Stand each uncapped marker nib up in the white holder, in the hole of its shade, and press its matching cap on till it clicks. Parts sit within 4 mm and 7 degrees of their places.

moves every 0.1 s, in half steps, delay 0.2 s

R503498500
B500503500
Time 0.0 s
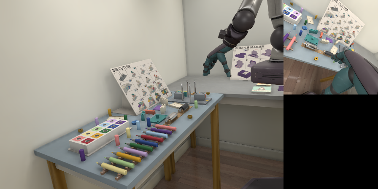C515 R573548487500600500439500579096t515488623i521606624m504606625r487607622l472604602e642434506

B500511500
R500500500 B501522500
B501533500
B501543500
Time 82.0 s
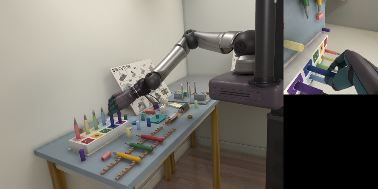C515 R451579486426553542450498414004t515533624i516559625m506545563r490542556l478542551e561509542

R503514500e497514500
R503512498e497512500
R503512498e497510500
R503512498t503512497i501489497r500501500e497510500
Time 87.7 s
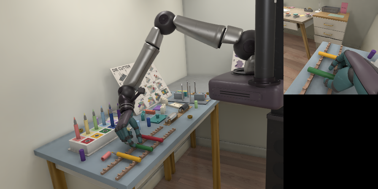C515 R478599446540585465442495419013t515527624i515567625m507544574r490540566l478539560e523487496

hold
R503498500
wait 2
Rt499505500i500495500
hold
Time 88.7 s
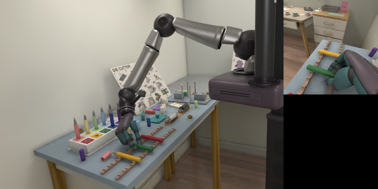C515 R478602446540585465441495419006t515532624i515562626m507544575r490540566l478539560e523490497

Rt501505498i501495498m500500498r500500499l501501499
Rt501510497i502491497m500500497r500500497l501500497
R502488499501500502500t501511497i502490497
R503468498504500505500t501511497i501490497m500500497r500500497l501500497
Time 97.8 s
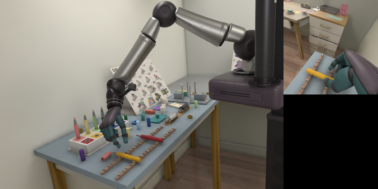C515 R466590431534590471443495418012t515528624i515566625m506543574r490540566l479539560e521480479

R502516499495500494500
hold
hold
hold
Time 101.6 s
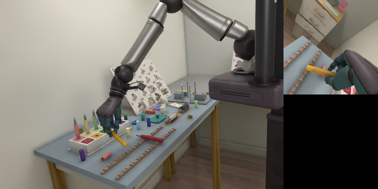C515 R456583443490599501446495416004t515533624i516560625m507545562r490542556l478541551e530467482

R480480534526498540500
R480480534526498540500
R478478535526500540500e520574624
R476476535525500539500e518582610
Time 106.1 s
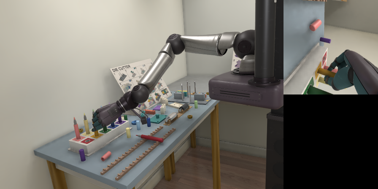C515 R436587465426553541450499413005t516533624i516560626m507545562r490543556l478541551e537512526

R539486482499500498500
R560482477494500492500t499497500m500499503r500498502l500499501
R571482476487500482500i499502500m500499506r500497504l500499503
R568486485482502471500i499501500m500500507r500498507l501497504e518438504
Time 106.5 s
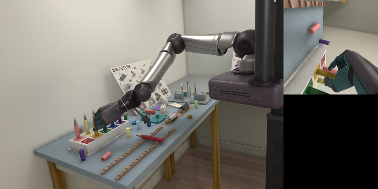C515 R440585464427554541450499413012t516528624i516565626m507545562r490543556l478541551e538512527

R560494494477502465500m500499504l501499506e519428499
R552498500475502461500m500498504r500500503l501500504e519418492
R550500504474500460500m500499504r500500502l501500503e516412481
R548500505474500460500m500499503r500500502l500500502e512406472
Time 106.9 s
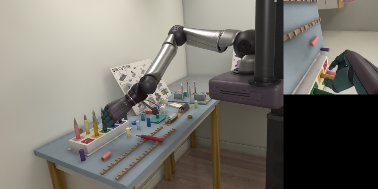C515 R451584461437569535450497414013t515527624i515567626m507544569r490541563l478539556e541502528

R548500505474500457500e507402458
R548500505474500457500m500501502r500500502l500500502e501396440
R545500505474502460500
R545500505472502461500e488400405
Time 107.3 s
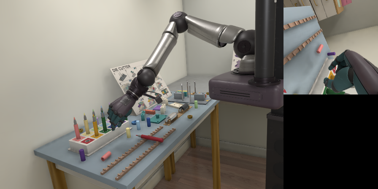C515 R460586461456587522449496414012t515527624i515567626m507542572r490541565l478539559e544487524

R545500505474502460500e484416398
R546500506474502460500e482436407
R547502508474502457500e481460425
R547504508472502458500e480482445
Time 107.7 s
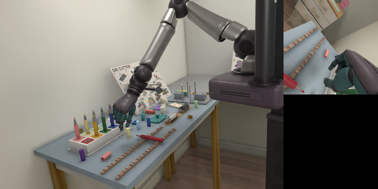C515 R468587461477597508447494415013t515527624i515567626m507543574r490540566l478539560e542471511

R546504506472500458500e479498464
R548506505474500460500e479510478
R548506505475500459500e479518491
R548508505475500459500e477526499
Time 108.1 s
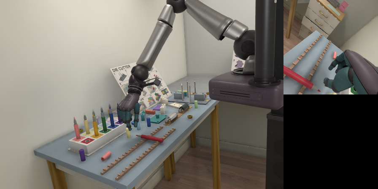C515 R476587461501600491445493417013t515527624i515567626m507543574r490540566l478539560e539466501

R548510505475500459500
R543514506475500461500
R538520505476500463500
R525528504481500470500
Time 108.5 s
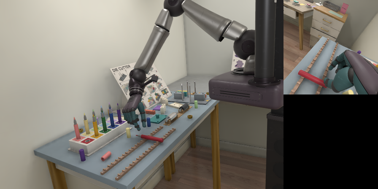C515 R485589462524594477443494418013t515527624i515567626m507543574r490540566l478539560e536470500

R514534502486500478500
R507526500492502489500
hold
hold
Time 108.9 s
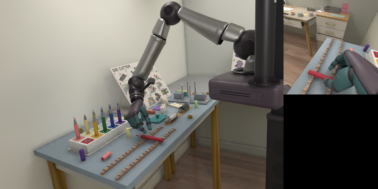C515 R489594462540585466442495419013t515527624i515567626m507543574r490540566l478539560e531478502

R503498500500500500500
hold
hold
R502514499
R502528499
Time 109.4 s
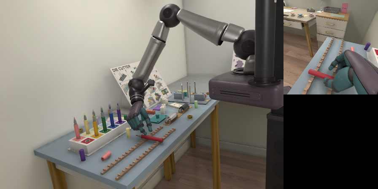C515 R490594462540585465442495419013t515527624i515567626m507543574r490540566l478539560e530480503

R503538498
R503536500
R503524500
hold
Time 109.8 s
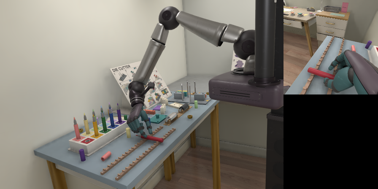C515 R490598462541585465442495419013t515527624i515567626m507543574r490540566l478539560e529483504

hold
hold
Rt500505500i500494500
hold
hold
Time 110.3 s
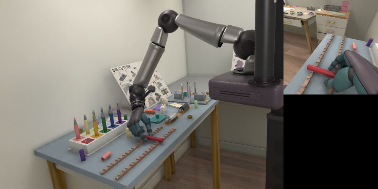C515 R490602462540585465442495419013t515527624i515567626m507543574r490540566l478539560e528486504

Rt500504500i501494500
Rt500504500i500499500
Rt500501500i501497499
Rt500505498i501493497m499500499r500500499l500500499
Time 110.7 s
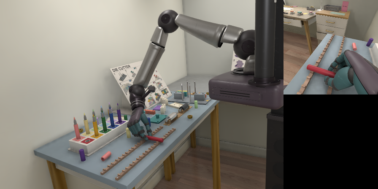C515 R490602462540585465442495419005t515532624i515561626m507543574r490540566l478539560e528486504

Rt501509497i502489496m500500497r500500497l501500497
R504496499t501511496i502488496
R504478499502500503500m500500497r500500497
R502458499506500508500m500500497r500500497l501501497e515456487
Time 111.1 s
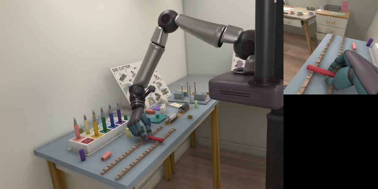C515 R490601462540585465442495419004t515533624i516560625m506543573r490540565l478539559e528486504

R492438496511500519500m500500497e526432479
R480432492517498527500m500500497r500500497
R463440487522498534500m500500497r500501497l500500498
R452456485524498537500
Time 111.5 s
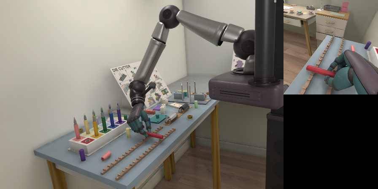C515 R489596462537587468442495419004t515533624i516560625m507544569r490540561l479540555e531480503

R447468484525498539500m500500497r500501497l500500498
R444472484525498539500
R444472484526500540500
R444474484526500540500m500501498r500501498l500501499
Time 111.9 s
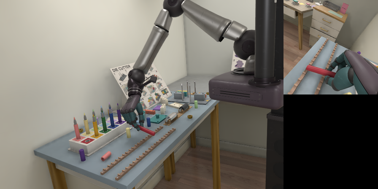C515 R481588460518596481444494417004t515533624i516560625m507544566r490541558l479540553e535469499

R444474484526500540500
R444476484525498539500
R444476484525498539500
R444478484525498539500
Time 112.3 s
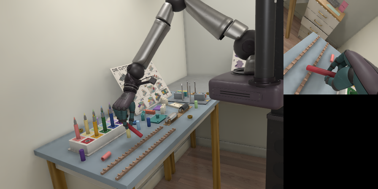C515 R470584458496600497446495416004t515533624i516560625m507545564r490542556l478541552e538465496

R446478482526500540500
R446478482526500540500
R444476484526500540500
R442476485525498539500e488566563
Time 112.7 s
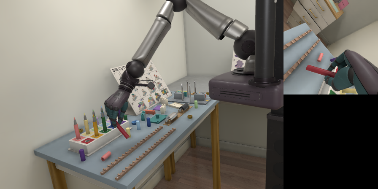C515 R459581456474596512448496415004t515533624i516560625m507545563r490542556l478541551e539466499

R442476485525498541500e483578559
R443478486525498541500e481578548
R442478485525500541500e475574530
R442478485525500541500e471570514
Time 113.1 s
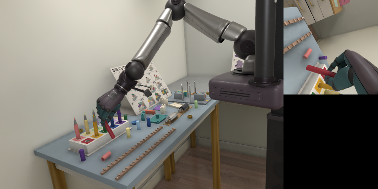C515 R448577454453585526449498414004t515533624i516560625m507545563r490542556l478541551e537475508

R443488492524500537500e471572511
R446498500522498534500t502511497r499501500l500501499e473576510
R453508509517498527500e477570509
R462512512514498522500
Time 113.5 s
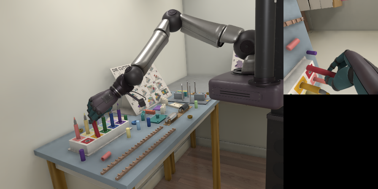C515 R437573452435567537450499414004t515533624i516560625m507545563r490542556l478541551e533487512

R478510511
hold
hold
hold
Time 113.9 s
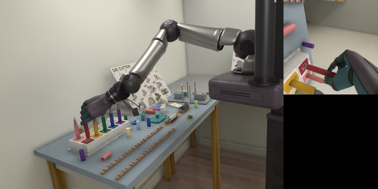C515 R429574454427554542451500413004t516533624i516560625m507545563r489543556l478542551e530497514

R503500500
R501504502
R501508502
R501510502498502501500
R502512499
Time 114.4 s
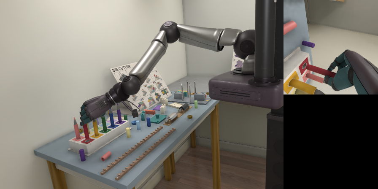C515 R429575455426553542451500413004t516533624i516560625m507545563r489543556l478542551e530498514

R502512499
R502512499
R503512500
R503512500
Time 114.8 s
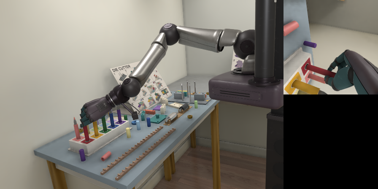C515 R428577455427553542450499413004t516533624i516560625m507545563r489543556l478542551e529500514

R503512500
R503512500
R503512500
R503512500
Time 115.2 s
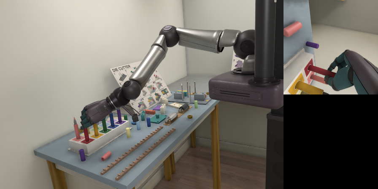C515 R428580455427553542450499413004t516533624i516560625m507545563r489543556l478542551e529502514

R502514499
R502514499
R503514500
R503512500
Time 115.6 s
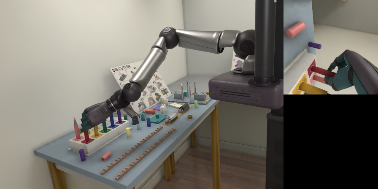C515 R428582455427553542450499413004t516533624i516560625m507545563r489543556l478542551e528504514

R503512500e500516503
R503512500e500518503
R503512500e498518501
R503510500e498516501
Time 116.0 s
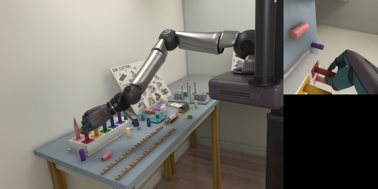C515 R428585455427553542450499413004t516533624i516560625m507545563r489543556l478542551e528507514

hold
R502502499
hold
hold
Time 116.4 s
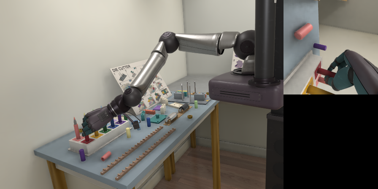C515 R428587455427553542450499413004t516533624i516560625m507545563r489543556l478542551e528509515

R504498499
Rt502510497i501490497
Rt501505499i500495499
R503496500t500499500i500501500
Rt500498500i500502500
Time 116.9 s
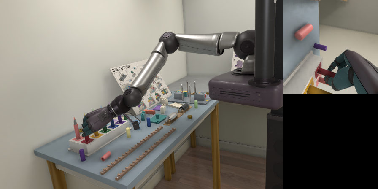C515 R428587455427553542450499413004t516533624i516560625m507545563r489543556l478542551e528509515

R502494499t500496500i500504500
R513492493t500493500i500507500m500500502r500499502l500499502
R527488486t499494500m500497504r501497504l500499503
R541484475498500497500i499505500m500499507r500498506l501498506
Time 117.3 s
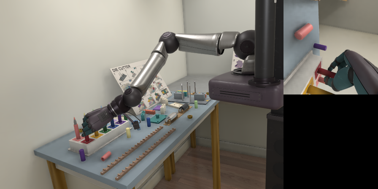C515 R428587455427553542450499413008t516531624i516562625m507545563r489543556l478542551e528509515

R545480467492504489500i499502500m500500506r500499504l501499504e499464488
R533482467486506481500m500501506e496456481
R512488469480508472500m500500502r500500502l500500502e491452470
R492494476477510468500m499500502e488452462
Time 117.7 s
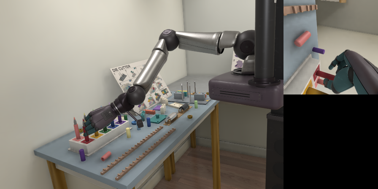C515 R434585451428556541449499414016t515525624i515569626m507543569r490541561l478540556e528505514

R484496477474512464500m499500502r500500502
R482496481472512464500r500500502l500500502
R483494480473512465500m500500502r500500502
R487498482475510469500r500500502l501500501
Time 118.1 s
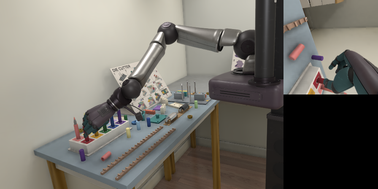C515 R434585447442572537444498417016t515525624i515569626m506543573r490541563l478540558e526497509

R488496484481508474500l501499501
R488500487484506482500e490430379
R487498489485506486500e494430347
R489494491484508484500e499440324
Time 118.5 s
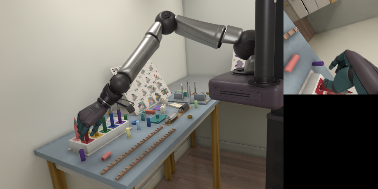C515 R432585443459587528439497421016t515525624i515569626m506543574r490540566l479540559e524486496

R485488489481510477500e500466322
R483488487478510469500
R483494487477512465500
R485500489476512463500
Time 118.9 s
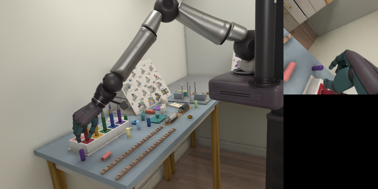C515 R429585441468593521436495424016t515525624i515569626m506543574r490540566l479539560e523476469

R485506489475512466500
R489516491479510471500
R493526493484508477500
R498530497489506485500
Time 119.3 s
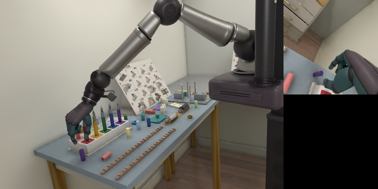C515 R427585438489599508430498428016t515525624i515569626m506543574r490540566l479539560e520481455

R500520500
R503510500
hold
hold
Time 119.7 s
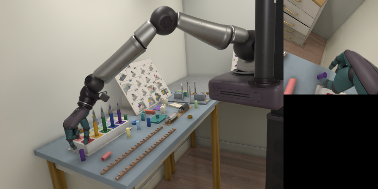C515 R426590437500600501427500431016t515525624i515569626m506543574r490540566l479539560e517488455

hold
R503512500
R503526500
R503536500
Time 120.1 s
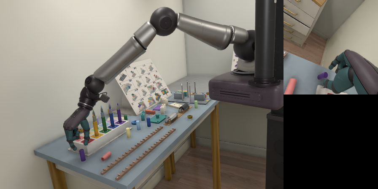C515 R426590437500600500427500431016t515525624i515569626m506543574r490540566l479539560e517489455

R503532500
R503522500
hold
hold
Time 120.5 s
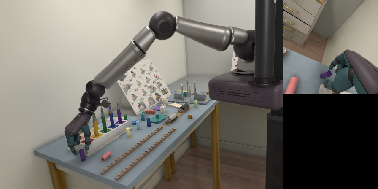C515 R426596437500600500427500431016t515525624i515569626m506543574r490540566l479539560e516492456

hold
Rt500504500i500494500
hold
Rt500504500i500494500
Rt500504500i501494500
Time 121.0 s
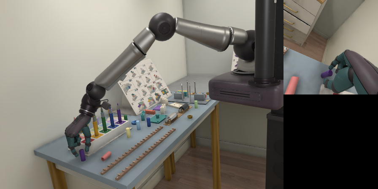C515 R426597437500600500427500431014t515526624i515567626m506543574r490540566l479539560e515493456

Ri501494500
Rt500503500i501494500
Rt499501500
Rt500504499i500495498m500500499l500500499
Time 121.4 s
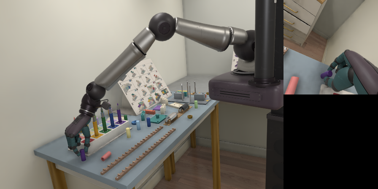C515 R426597437500600500427500431006t515530624i516560626m506543574r490540566l479539560e515493456

Rt501508498i501492497m500500497r500500497l500500498
Rt501512497i501489496l501500497
R504494499m500500497r500500497
R504478499t501512496i502489496m500500497r500500497l501501497
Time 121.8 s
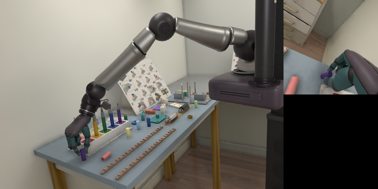C515 R426597437500600500427500431005t515531624i516558625m506544573r490540565l479539558e515493456

R502454499500498500500m500500497r500500497
R503420500t501512497m500500497l500500498e516458488
R505396504m500500497r500500497l500500498e523442488
R512378516e531428495
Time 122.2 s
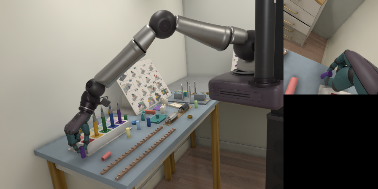C515 R426593437500600500428500431004t515531624i516558625m506544569r490540561l479540555e516491456

R520378535m500500497r500501497l500501498e536424506
R533390563500498500500e538424522
R546408585m500500497r500501498l500501498e540428535
R554424602e540434545
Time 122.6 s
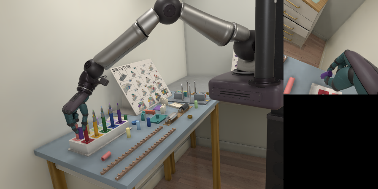C515 R428573440500600500428500431004t515531624i516558625m506544566r490541558l479540553e521479455

R558436608e539440548
R561446612t502511496m500501498r500501499l500501499e538448549
R563454615499498498500e536456550
R562462618
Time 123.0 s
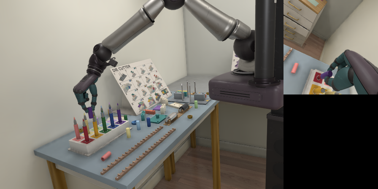C515 R437560457499600500428500430004t515532624i516558625m506544564r490541557l478541551e529466462

R562470620
R563478622
R564488619
R559502610e515494546
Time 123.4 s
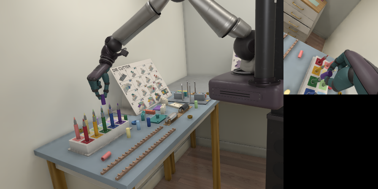C515 R447554477500600500429500430005t516531624i516558625m506545562r490542556l478542551e535459471

R553518595500498500500e506504540
R536532563
R519540533
R507530510
